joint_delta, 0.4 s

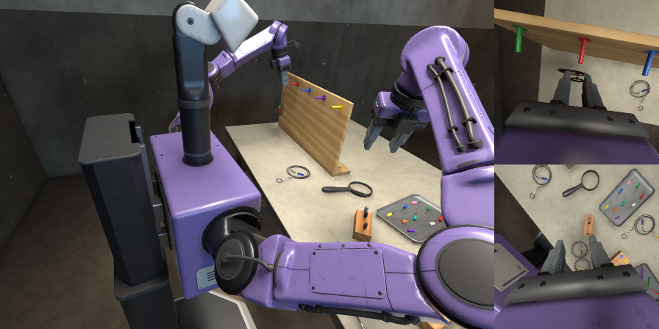R joints 138 51 86 100 -14 -115 -141, 433 -153 307, 21 32 -92, 83 -56 0, 45. L joints 140 48 56 51 67 117 -51, 584 505 284, 32 8 -94, -12 -98 -13, 25. Torso joints 569. Base. Camera -64 -488 549, 37 77 -52, 91 -41 4

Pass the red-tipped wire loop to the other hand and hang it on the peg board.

L489489503485505496498475 B500500500
